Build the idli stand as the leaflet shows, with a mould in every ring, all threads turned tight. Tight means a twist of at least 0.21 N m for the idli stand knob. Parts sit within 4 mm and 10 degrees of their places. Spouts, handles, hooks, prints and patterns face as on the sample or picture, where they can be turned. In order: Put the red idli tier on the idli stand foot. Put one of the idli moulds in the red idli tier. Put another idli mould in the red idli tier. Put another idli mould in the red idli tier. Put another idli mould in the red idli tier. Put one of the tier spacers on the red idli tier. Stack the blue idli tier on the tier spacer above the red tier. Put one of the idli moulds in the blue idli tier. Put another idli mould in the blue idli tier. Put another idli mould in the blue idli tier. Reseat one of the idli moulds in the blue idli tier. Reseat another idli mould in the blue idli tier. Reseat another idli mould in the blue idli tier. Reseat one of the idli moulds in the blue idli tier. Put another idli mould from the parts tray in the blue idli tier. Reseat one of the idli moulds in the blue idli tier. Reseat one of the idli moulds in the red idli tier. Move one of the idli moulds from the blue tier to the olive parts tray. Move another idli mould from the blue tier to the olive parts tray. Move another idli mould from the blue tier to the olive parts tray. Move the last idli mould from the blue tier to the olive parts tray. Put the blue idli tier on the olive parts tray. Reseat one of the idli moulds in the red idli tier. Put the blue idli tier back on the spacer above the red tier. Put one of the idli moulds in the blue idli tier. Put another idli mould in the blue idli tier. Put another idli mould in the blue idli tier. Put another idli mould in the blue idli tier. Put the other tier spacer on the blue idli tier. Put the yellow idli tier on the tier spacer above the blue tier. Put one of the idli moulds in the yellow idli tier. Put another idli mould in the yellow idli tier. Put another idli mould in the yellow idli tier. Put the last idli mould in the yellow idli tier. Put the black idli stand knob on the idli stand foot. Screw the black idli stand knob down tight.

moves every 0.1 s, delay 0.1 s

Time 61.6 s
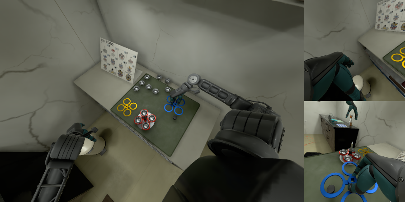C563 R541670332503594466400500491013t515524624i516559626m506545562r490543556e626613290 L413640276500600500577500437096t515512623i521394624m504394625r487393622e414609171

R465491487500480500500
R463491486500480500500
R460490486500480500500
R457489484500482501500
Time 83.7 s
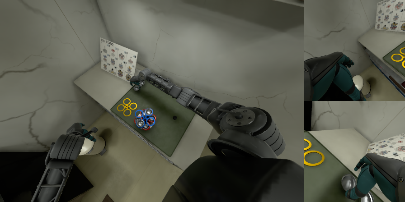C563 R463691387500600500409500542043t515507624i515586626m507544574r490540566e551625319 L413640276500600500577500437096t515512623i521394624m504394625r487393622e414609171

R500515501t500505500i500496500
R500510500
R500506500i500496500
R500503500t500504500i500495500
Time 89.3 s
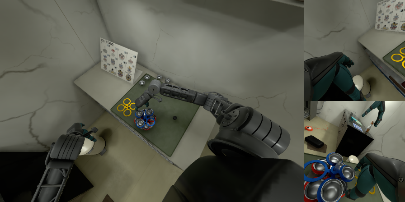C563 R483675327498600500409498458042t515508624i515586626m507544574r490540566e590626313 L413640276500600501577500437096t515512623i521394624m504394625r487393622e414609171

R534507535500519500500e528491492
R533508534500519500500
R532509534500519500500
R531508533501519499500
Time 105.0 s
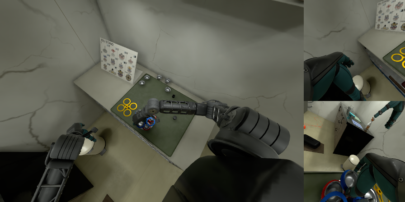C563 R479682300499600502406500466034t515512624i515578625m507545564r490542556e590632305 L413640276500600500577500437096t515512623i521394624m504394625r487393622e414609171

Rt500495500i500505500
Rt500495500i500506500m500499505r500499504
Rt500497500m500499507r500499506
Rt500501500m500499507r500499506
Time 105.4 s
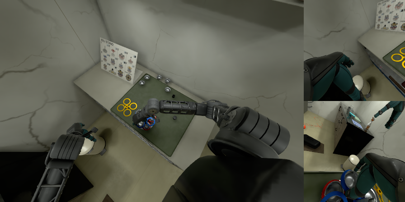C563 R479682300499600502406500466041t515507625i515584625m507543567r490540559e590632305 L413640276500600500577500437096t515512623i521394624m504394625r487393622e414609171

R500496500t501500500i500502500m500500505r500500505
R500488500t500500499
R502480502500501500500t500499500
R504476506500502500500
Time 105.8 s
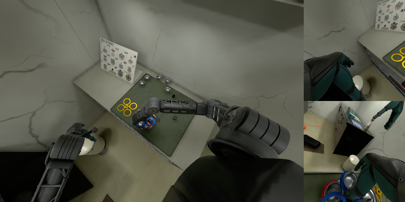C563 R479679300499600503406500466042t515507624i515586625m507543573r490540565e590632305 L413640276500600500577500437096t515512623i521394624m504394625r487393622e414609171

R509478513500504500500
R513483519500505500500
R518490526500507500500m500500501e519488503
R521496531499509500500
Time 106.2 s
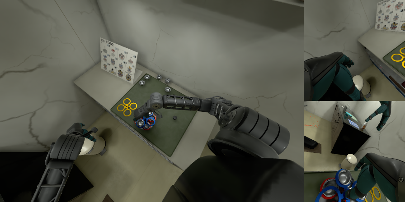C563 R483671305499600503404500471043t515507624i515586625m507543574r490540566e594628308 L413640276500600501577500437096t515512623i521394624m504394625r487393622e414609171

R526502537499512500500
R530508543500514500500
R533511547500515500500
R533512548500517500500e524486493
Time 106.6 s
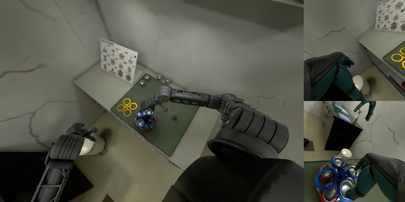C563 R493672321500600502401500488043t515507624i515586625m507543574r490540566e604622309 L413640276500600501577500437096t515512623i521394624m504394625r487393622e414609171

R533512548500518500500e520489491
R533513548500518500500e517492490
R534513548500518500500e513494492
R534512548500518500500e510497492
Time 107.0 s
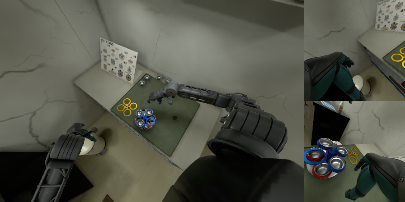C563 R507677340500600501401500512043t515507624i515586625m507543574r490540566e612617306 L413640276500600501577500437096t515512623i521394624m504394625r487393622e414609171

R533512548500518500500
R533512548500518500500
R533513548500517500500
R533513548500516500500
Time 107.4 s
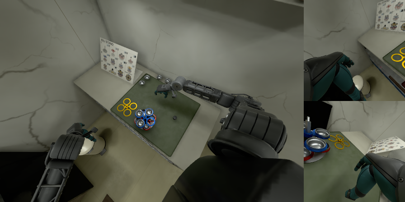C563 R520682360500600500407500536043t515507624i515586625m507543574r490540566e616616303 L413640276500600501577500437096t515512623i521394624m504394625r487393622e414609171

R532513546500515500500
R530513544500514500500
R526513537500511499500
R519513528500508499500
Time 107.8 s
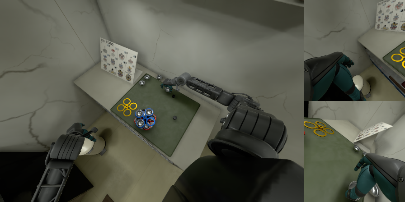C563 R533688378500600500416500554043t515507624i515586625m507543574r490540566e615616304 L413640276500600501577500437096t515512623i521394624m504394625r487393622e414609171

R512510517
R505506507500502500500
hold
hold
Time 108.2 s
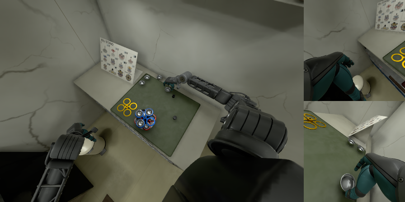C563 R537691384500600499419500559043t515507624i515586625m507543574r490540566e612617305 L413640276500600500577500437096t515512623i521394624m504394625r487393622e414609171

hold
R492498491
R483495482500499500500
R473492471501496500500
R466490465501493499500
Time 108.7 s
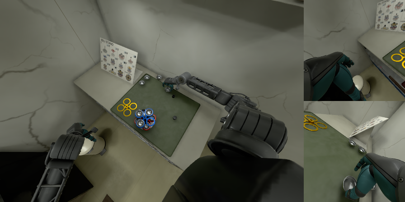C563 R534690381500600500419500559043t515507624i515586625m507543574r490540566e612618304 L413640276500600500577500437096t515512623i521394624m504394625r487393622e414609171

R462489460501490499500
R459488458501489500500
R459488457501488500500
R459488457501487500500
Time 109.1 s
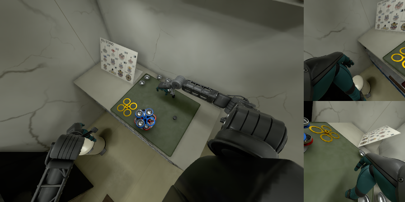C563 R519686366501600502413500549043t515507624i515586625m507543574r490540566e612620303 L413640276500600500577500437096t515512623i521394624m504394625r487393622e414609171

R460488458501486499500
R460488457501486499500
R459488457502486500500e481513502
R459488457501487500500e478515501
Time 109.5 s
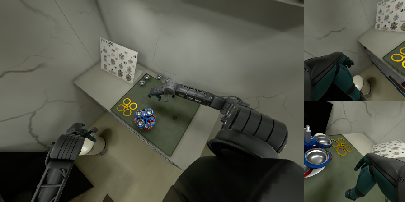C563 R503681348502600504405500532043t515507624i515586625m507543574r490540566e607623304 L413640276500600500577500437096t515512623i521394624m504394625r487393622e414609171

R459488457501487500500e474515502
R460488458501488499500
R462490460501489499500
R466493464501491500500
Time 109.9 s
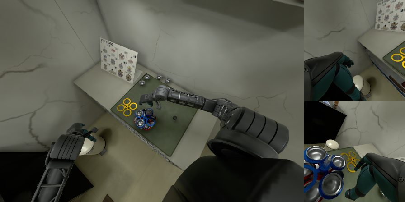C563 R487676331501600506401501514043t515507624i515586625m507543574r490540566e598629304 L413640276500600500577500437096t515512623i521394624m504394625r487393622e414609171

R474498473501494500500
R482502481500496500500
R491503490
hold
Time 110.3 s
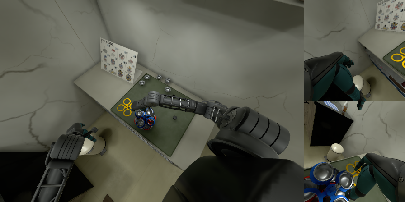C563 R476675320501600508400501505043t515507624i515586625m507543574r490540566e588634304 L413640276500600500577500437096t515512623i521394624m504394625r487393622e414609171

hold
hold
hold
R500507501
R501514501
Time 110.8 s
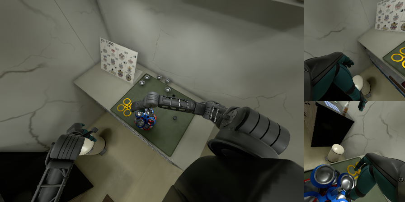C563 R475675319501600507400501504043t515507624i515586625m507543574r490540566e587634304 L413640276500600500577500437096t515512623i521394624m504394625r487393622e414609171

R501518500
R500515499t500504500i500495500
R500511500
R500506500t500504500i500495500
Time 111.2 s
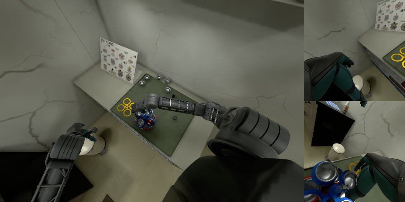C563 R475681319501600507400501504042t515507625i515585625m507543574r490540566e588635302 L413640276500600500577500437096t515512623i521394624m504394625r487393622e414609171

R500503500t500504500i500495500
Ri500495500
Rt500504500i500495500
Rt500501500i500499500
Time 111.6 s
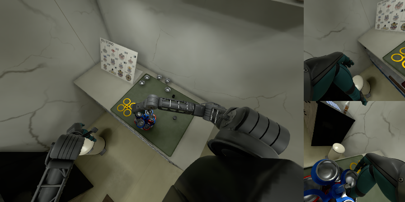C563 R475683319501600507400501504035t515511625i515579625m507543574r490540566e587635302 L413640276500600500577500437096t515512623i521394624m504394625r487393622e414609171

R500497501t500506499i500494499m500500499r500500499
R500493501499500500500t501513499i501488498m500500497r500500497
R500488501498500501500t501516498i502485497
R500486501496500501500m500500497r500500497
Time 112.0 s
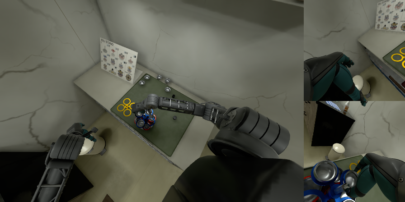C563 R475681319501600506400501504033t515512624i515577625m507543573r490540564e587635302 L413640276500600500577500437096t515512623i521394624m504394625r487393622e414609171

R500485501495500501500t501517498i502484498m500500497r500500497
R500486502495500500500m500500497
R501491501m500500497r500500497
R500496500i501484497m500500497r500501497
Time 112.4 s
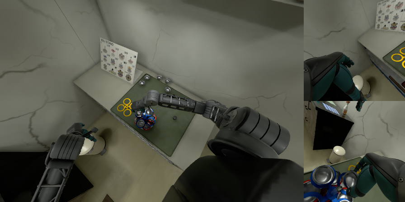C563 R475675319501600500400501504032t515513624i516577625m507543569r490540560e588633304 L413640276500600501577500437096t515512623i521394624m504394625r487393622e414609171

hold
R500500500m500500497r500501498
hold
hold
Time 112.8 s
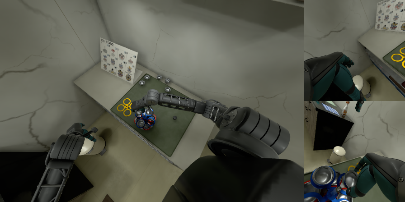C563 R475675319501600500400501504032t515513624i515576625m507543565r490541557e588633305 L413640276500600500577500437096t515512623i521394624m504394625r487393622e414609171

R500505499501500501500m500501498r500501499
R499511498502500501500
R500514497
R500513498501500500500
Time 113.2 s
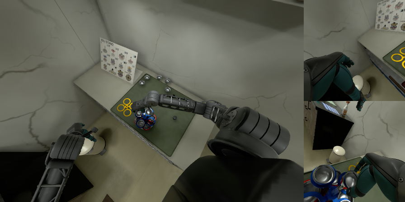C563 R475678319500600502400500504033t515513624i515576625m507544563r490542556e588634304 L413640276500600500577500437096t515512623i521394624m504394625r487393622e414609171

R500511500501500500500
R500509500t501513499i501488498r500501500
R500506500t500504500i500496500r500501500
Rt500499500i500501500r500499500
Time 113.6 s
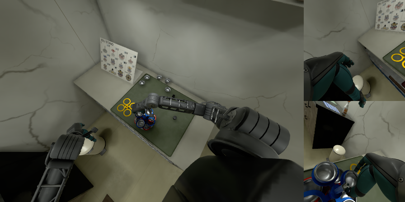C563 R475682318500600503400500504033t515512624i515576625m507544563r490543556e588634303 L413640276500600500577500437096t515512623i521394624m504394625r487393622e414609171

Rt500497500i500503500r500499500
Rt500495500i500505500
Rt500495500i500507500m500499505r500499504
Rt500495500m500500506r500499505
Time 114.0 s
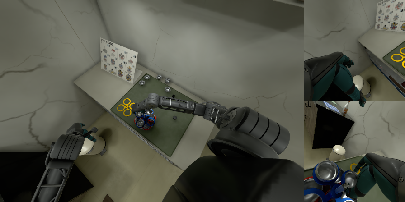C563 R475682319500600503400500504039t515509624i515581626m507544563r490542556e588634303 L413640276500600500577500437096t515512623i521394624m504394625r487393622e414609171

Rt500498500i500503500m500501507r500499505
Rt500501500m500500506r500499506
R500496500i500501500m500499505
R500490500
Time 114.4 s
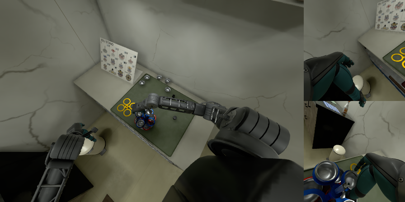C563 R475682319500600503400500504043t515506624i515585626m507544572r490540564e588634303 L413640276500600500577500437096t515512623i521394624m504394625r487393622e414609171

R502484504
R507483508500501500500r500500501
R513487514500503500500
R519492519500504500500e516492502
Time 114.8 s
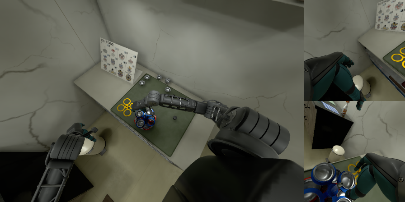C563 R477676321500600503400500505042t515507624i515586626m507543574r490540566e589633304 L413640276500600501577500437096t515512623i521394624m504394625r487393622e414609171

R525498526499505500500
R531502533500507500500
R535506538500509500500
R537509539500511500500
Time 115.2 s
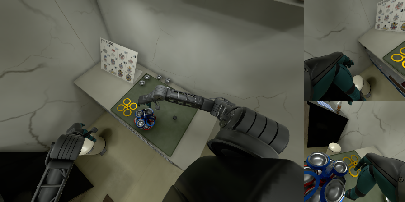C563 R488675332500600502401499513042t515507624i515586626m507543574r490540566e597629305 L413640276500600501577500437096t515512623i521394624m504394625r487393622e414609171

R538510540499511500500
R539510540499512500500e520488495
R539510541500512500500
R538511540500512500500
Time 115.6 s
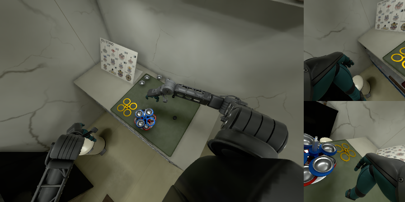C563 R503679348500600501404499529042t515507624i515586626m507543574r490540566e607623305 L413640276500600501577500437096t515512623i521394624m504394625r487393622e414609171

R538510540500512500500
R539510541500512500500
R539511540500512499500
R538511540499511499500
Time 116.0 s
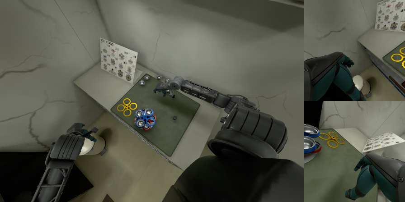C563 R518684364500600501410499544042t515507624i515586626m507543574r490540566e612619304 L413641276500600501577500437096t515512623i521394624m504394625r487393622e414610171

R536510539499510500500
R534510537500509500500
R529512529500507500500
R521512521500505500500
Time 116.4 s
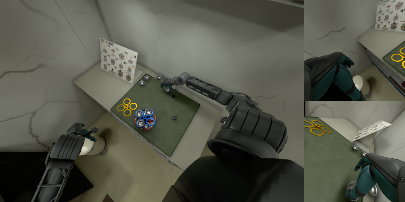C563 R532688379500600500417500556042t515507624i515586626m507543574r490540566e613617305 L413641276500600501577500437096t515512623i521394624m504394625r487393622e414610171

R512510513
R505505506
hold
hold
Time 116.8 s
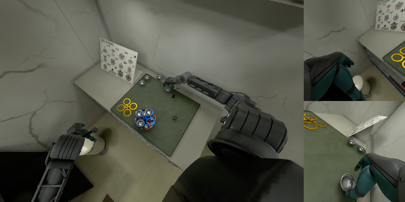C563 R537691384500600499419500559042t515507624i515586626m507543574r490540566e612617306 L413640276500600500577500437096t515512623i521394624m504394625r487393622e414609171

R494497491
R487494481
R479491470500497499500
R475488464500492499500
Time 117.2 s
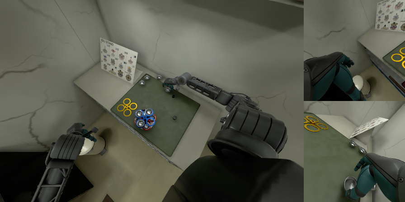C563 R534690379500600500419500558042t515507624i515586626m507543574r490540566e613617304 L413641276500600500577500437096t515512623i521394624m504394625r487393622e414610171

R471486460500489499500
R470485457500487499500
R469485455499485499500
R469485455499484499500e499500502
